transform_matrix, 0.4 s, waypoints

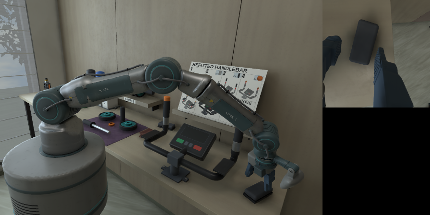R 187 -781 76, 28 -25 -93, -69 -72 -1, 67. Base. Camera -511 -549 579, 91 26 -32, 29 -96 4
matrix: 0.669 -0.690 0.276 0.187 -0.643 -0.724 -0.251 -0.781 0.373 -0.010 -0.928 0.076; gripper: 0.067
base: 0.000 0.000 0.000

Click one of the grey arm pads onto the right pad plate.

matrix: 0.672 -0.688 0.273 0.205 -0.641 -0.725 -0.250 -0.795 0.370 -0.007 -0.929 0.019
